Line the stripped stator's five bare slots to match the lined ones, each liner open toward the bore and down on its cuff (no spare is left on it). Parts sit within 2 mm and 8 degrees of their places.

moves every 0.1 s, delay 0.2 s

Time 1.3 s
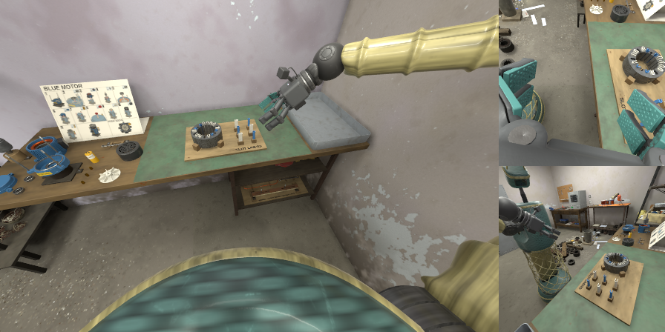C547 R513577373427568494505514599112e647510303

hold
B502500506
B507500519
R498501501 B513500537
R497502503 B519501552
R496501502 B522501561
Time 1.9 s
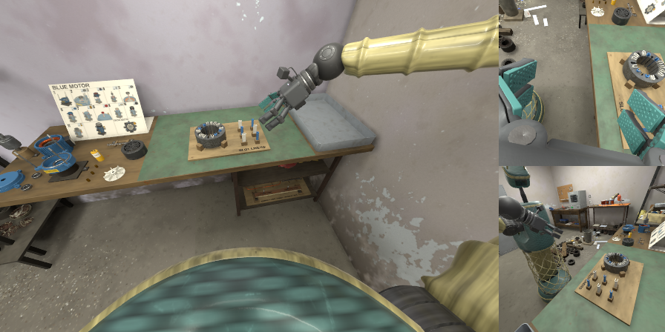C547 R513577373426568494505514599112e646510303

B522501562
B520501557
B516501544
R501499499 B510500527
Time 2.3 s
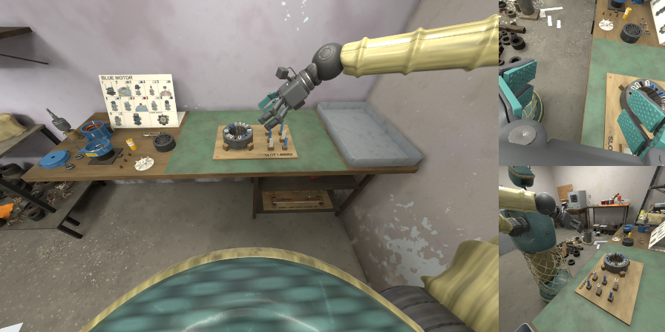C547 R512577373427568494505514599112e646510303

hold
R503498497
hold
hold
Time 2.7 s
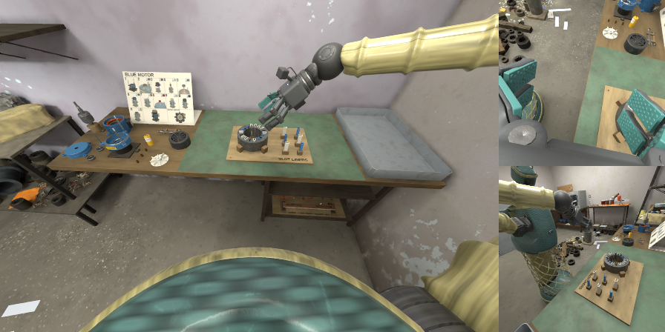C547 R513577373427568494505514599112e646510303

hold
hold
hold
R500502500501499499500
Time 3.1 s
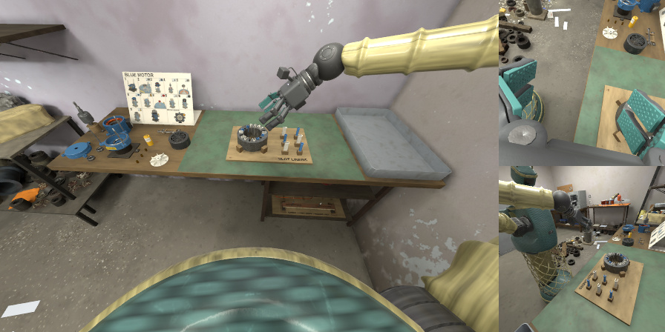C547 R513577373427568494505514599112e647510303

R502507502504497497494
R507516506510491493500
R513526510517485489483
R520536516523478484500e490496510
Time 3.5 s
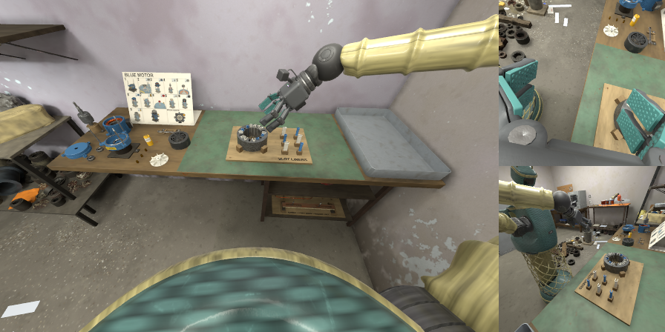C547 R514580374430572495499507600106e645509303

R526543521528472480484e486495512
R530543526529468477500e482491513
R531540528529467475485e479488512
R532535532527466474500e477486512
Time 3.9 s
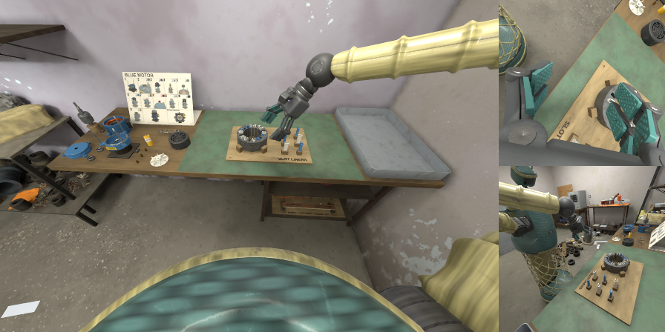C547 R525597382453588502458476587081e640508308

R532530535526466473485e474484512
R531524537524467472500e472483512
R529519536522468472491e471483512
R522512532518473475500e472484510
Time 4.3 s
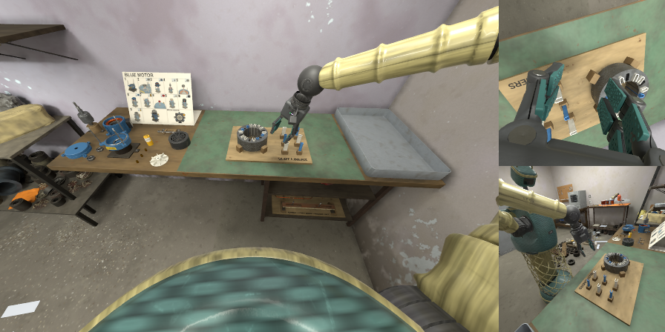C547 R539611397483596521413476543056e631503313

R516507525513479480500e476487508
R509503516508487487500e484491505
R504500508504494493500e491494502
R502500502502498497500
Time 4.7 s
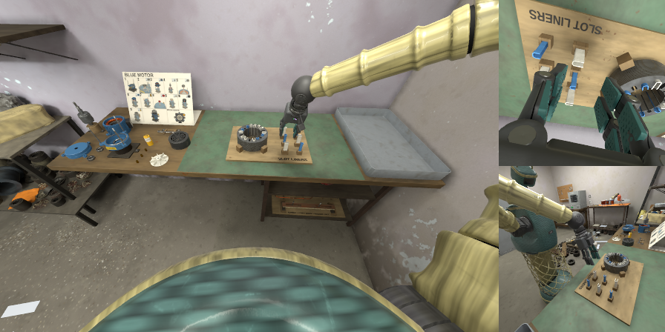C547 R547615408501593537400498509050e622498317

R500500500
hold
hold
hold
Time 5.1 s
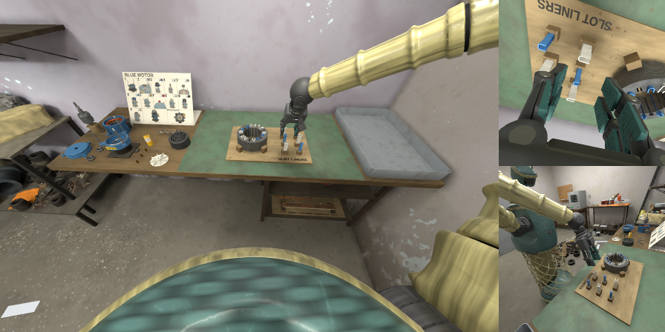C547 R547615408503592539400500507050e621497317

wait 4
R499501501500500500487
R500505502
R501511505
R502517507
R502520508e497510512
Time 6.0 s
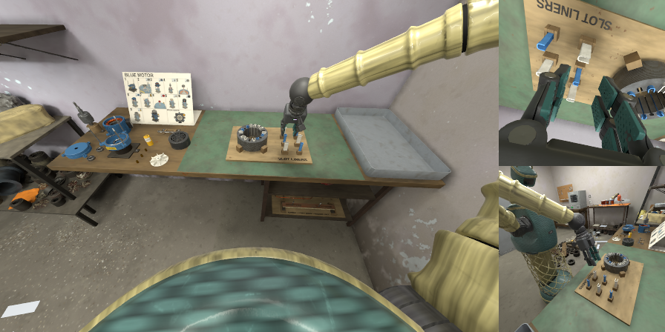C547 R547616409503592539400500507037e620498319

R502521506e498511512
R501521503e497509510
R500519501e496507509
R499513500e497505506
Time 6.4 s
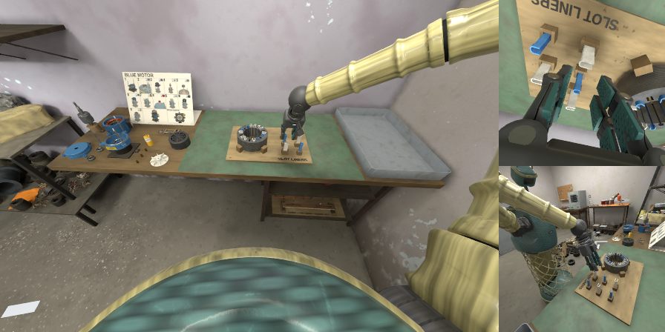C547 R548625412503592539400500507037e618503324

R499507500501500500482e499503503
hold
R500500499500500500500
hold
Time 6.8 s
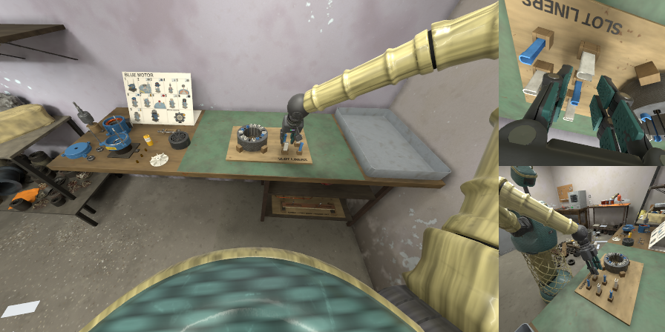C547 R548630412503592539400500507029e618504326

hold
R500497500500500500496
R500492500
R499481500500501500500
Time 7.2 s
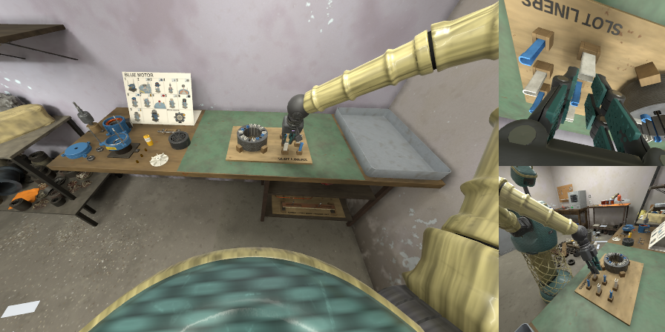C547 R548630412503592539400500507021e618504325

R498470500500503500500
R491461500500511500500e490480490
R483459501499522500500e473476497
R472467503499533500500e448473507
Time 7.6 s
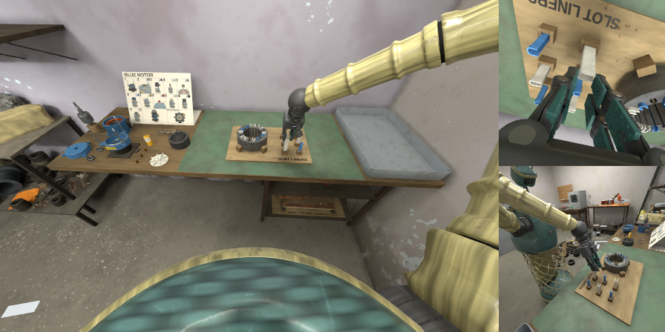C547 R548621412504592539401500511021e617498321

R463479504499541499500e430476515
R456488503500547499500e418483522
R452496502500550499500e417493524
R451501501500551500500e421504525
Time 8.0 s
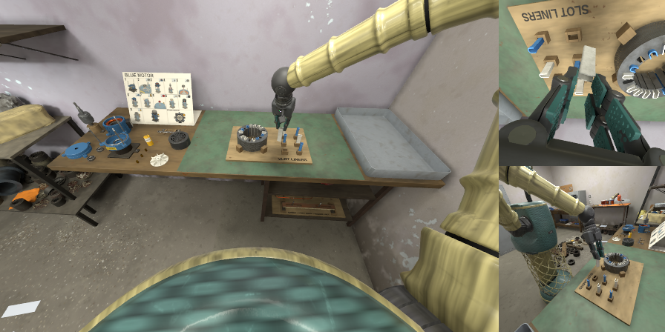C547 R536608414523592531420500559021e590488327

R451503501500551500500e428512523
R455503501500548500500e439516520
R458504500500544500500e450518517
R471503499500531500500
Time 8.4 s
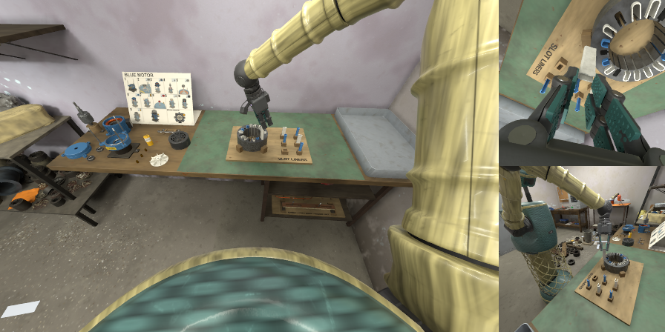C547 R515608414539592507482500598021e559492336

R484502499500518500500
R495500500500508501500
hold
R501500500
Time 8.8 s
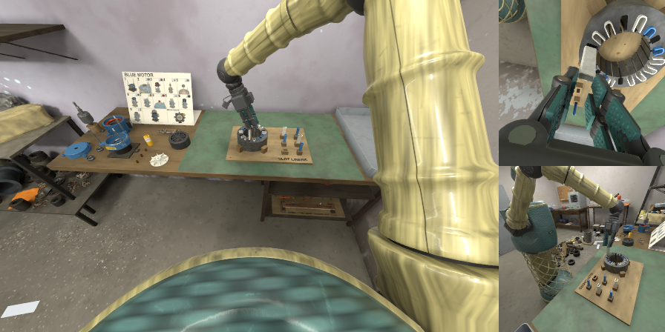C547 R504610414539592491523500597021e549497340

R501500500
hold
hold
hold
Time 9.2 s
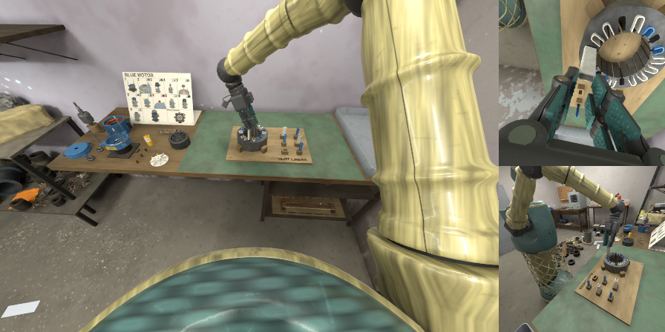C547 R504610414538592491523500597021e550496340

R501500500
hold
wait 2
R501502500
R501504501
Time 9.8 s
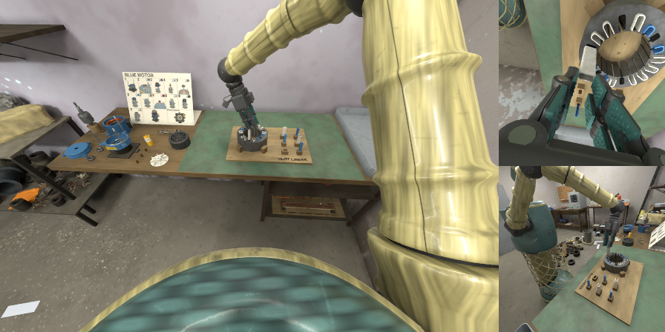C547 R504610414538592491523500597021e550496340

R501506501
R500508501
R500510500
R500512500e501506504
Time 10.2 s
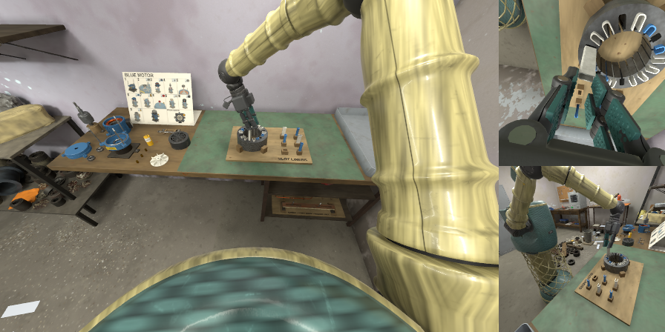C547 R505612415538592491523500597021e549498341

R500515499e501508506
R500518499e498508506
R499520500e497509506
R499521500e497510507
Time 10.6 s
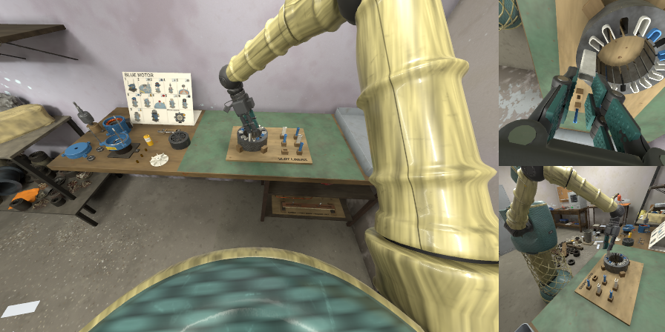C547 R505618415538592491523500597021e549501343

R499519500e497509506
R500515500e498507505
R500510499e499505503
R500505499
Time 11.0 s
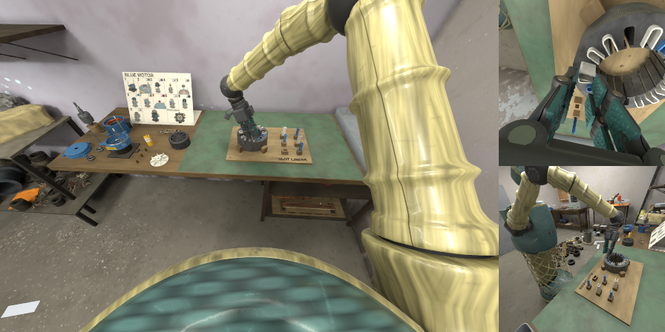C547 R505626415538592491523500597021e548505346

R500502500
hold
hold
hold
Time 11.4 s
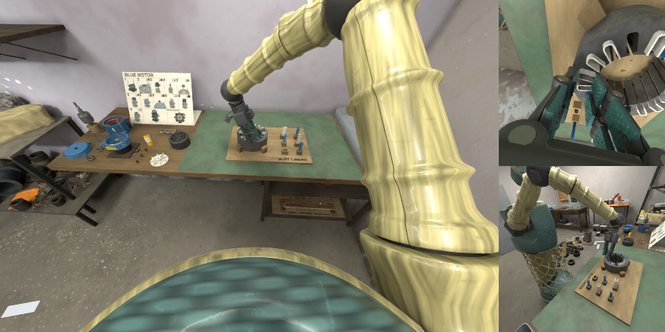C547 R505628415538592491523500597021e548505346

hold
R499500499
hold
hold
R499499500500500500515
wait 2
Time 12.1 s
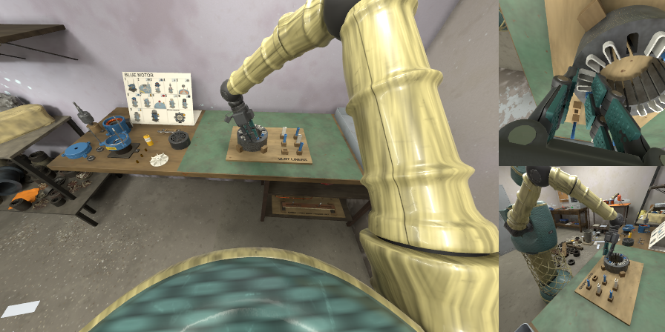C547 R505628415538592491523500597021e547505346

hold
hold
hold
hold
hold
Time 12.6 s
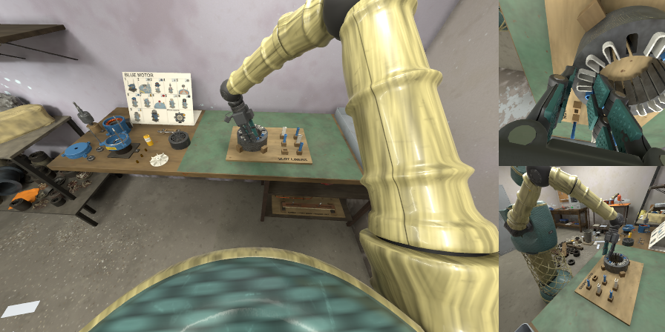C547 R505628415538592491523500597036e547505346

hold
R500495499
R501490500500499500500
R508485505500492502500
R517485511499483505500e530492496
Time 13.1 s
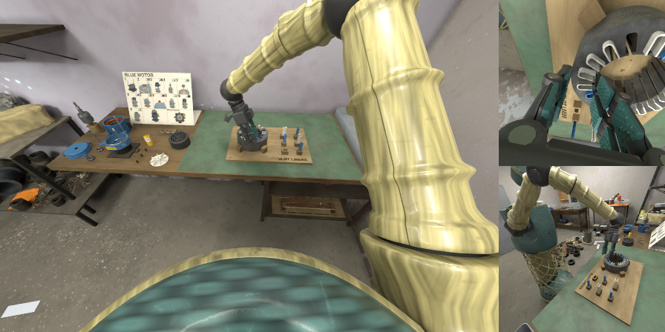C547 R505626415538592491523500597036e548504345

R532491521499469508500e552497498
R545498529499456509500e568503498
R552501533501450507500e574507496
R550501534503449505500e572511494
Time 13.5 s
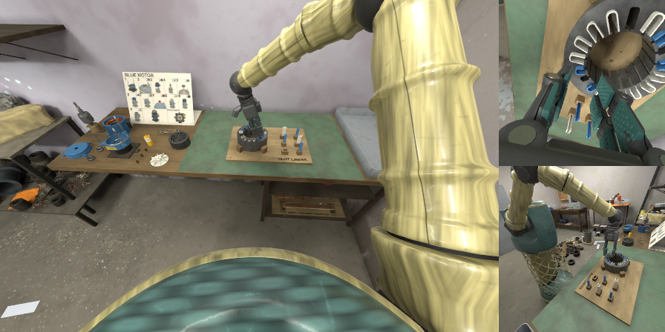C547 R518622423530595504479502598036e567503344

R548502534505448502500e568514491
R548503532507448499500e565517489
R544503528509451496500e559517488
R537503522510456494500e550516488
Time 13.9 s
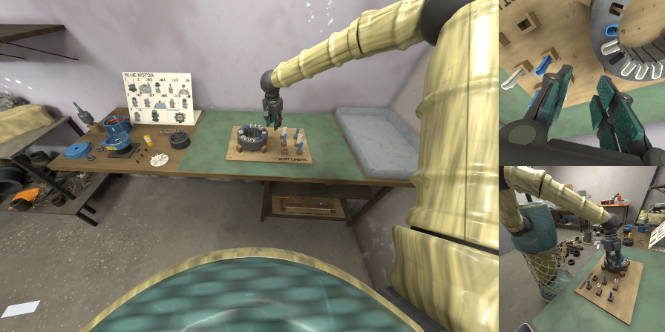C547 R539623437514595527417496555036e597509340

R524502515508468494500e534512490
R512501508505481496500
R504500503503492498500
hold
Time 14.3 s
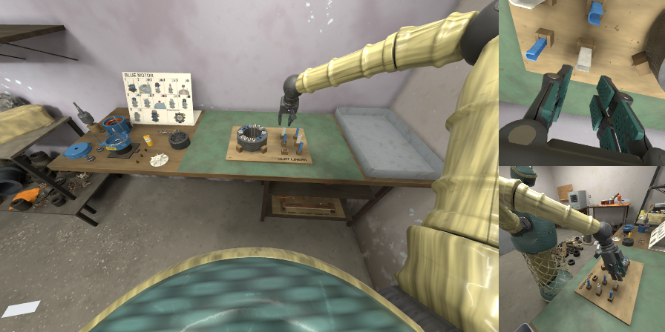C547 R550624444503591541400500509036e612514336

hold
hold
R499502500
R499505500
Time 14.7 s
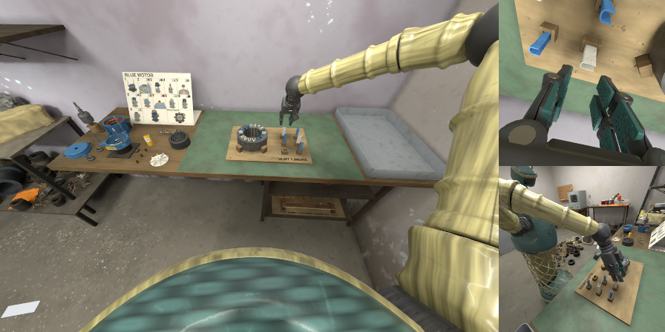C547 R550624444503591542400500507036e613514336

R499510500
R500513501
R500511500
R500507500
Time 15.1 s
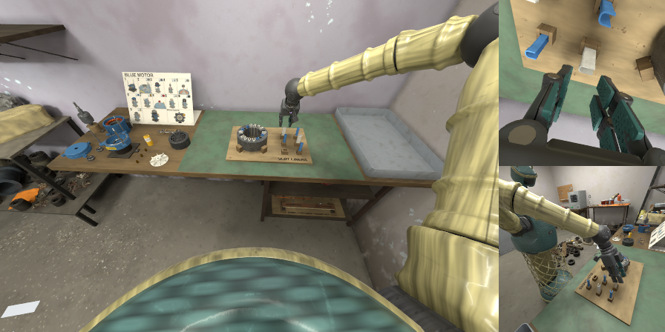C547 R550628445503591542400500507036e612515337

hold
hold
R499500499500500500482
hold
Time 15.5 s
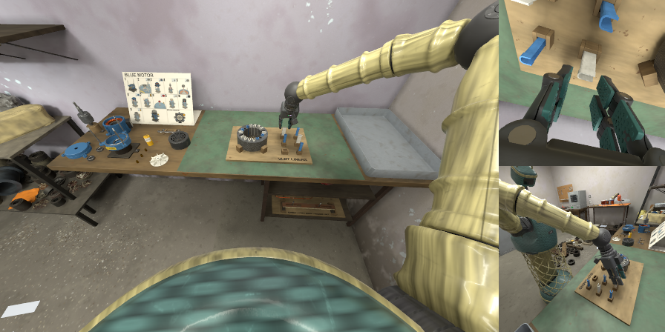C547 R550630445503591542400500507036e611516338

hold
R500499500
hold
R500497500500500500496
R499492500
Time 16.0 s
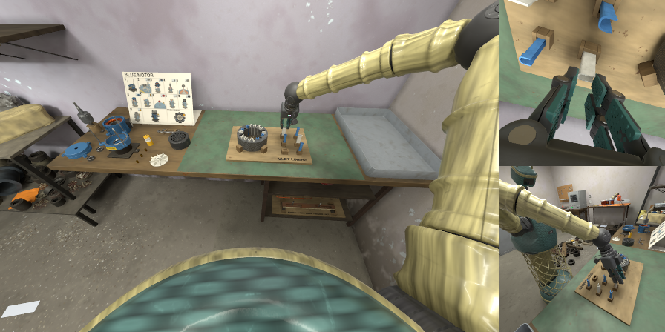C547 R550630444503591542400500507021e611516338

R499480500e505495494
R498469499500499500500e507492491
R492461497500497500500e506488489
R483458495500494500500
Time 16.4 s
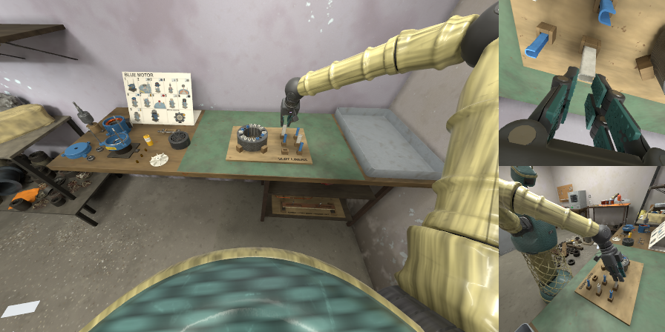C547 R550623444503591542400500507021e613513335

R472465493500491500500
R463475491500488500500e494493498
R459488490500486500500e492499504
R458496490500486500500e491501506
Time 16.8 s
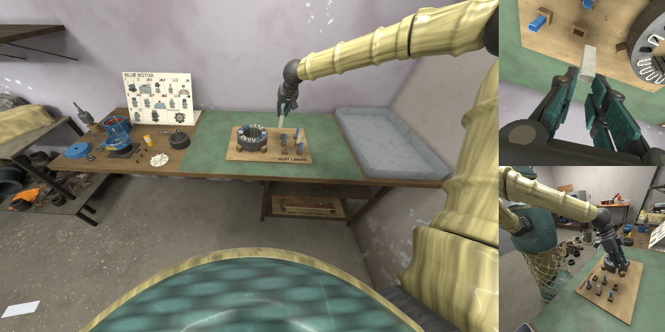C547 R539608442498590543400500494021e612508333

R461501490500487500500e490503508
R467504491500489500500e492504507
R479503494500493501500
R490502497500496501500
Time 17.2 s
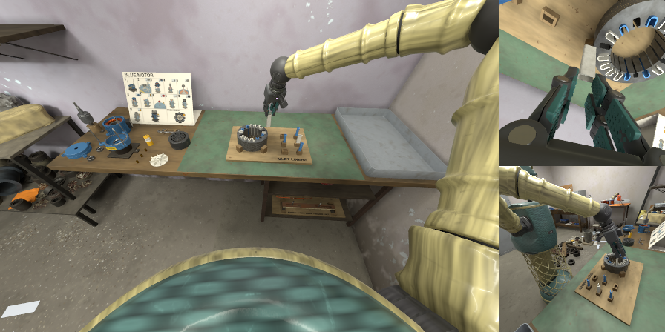C547 R523608438490591541403501475021e608509336

R496501499
hold
hold
hold
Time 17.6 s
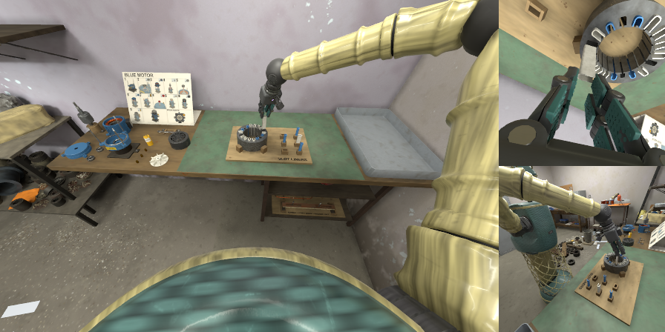C547 R520609437488590541404500472021e607510336

R499502499
R498505499
R498507499
R498509499
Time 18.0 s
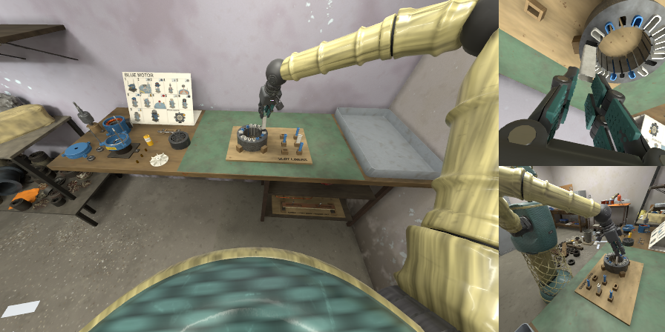C547 R520609437488590541404500472021e607510337

R499511499
R500513500
R500516500e499507505
R500519500e499509506
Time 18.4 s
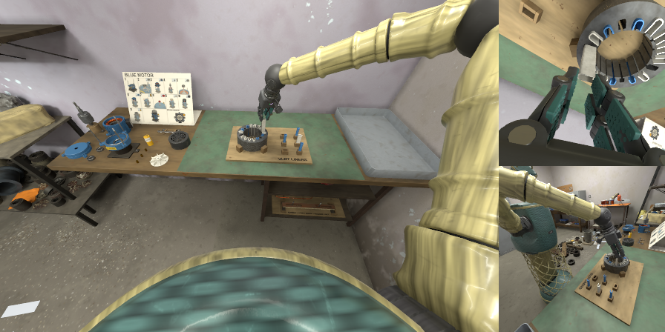C547 R519614437488590541404500472021e606511338

R500522500e497509507
R500523499e496508507
R499520499e496507506
R500516500e497506505
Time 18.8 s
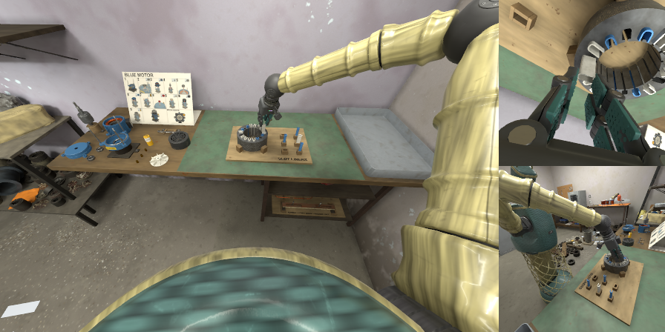C547 R519623437488591541404500472021e605515341

R500510500e498505504
R500506500
hold
R499501500
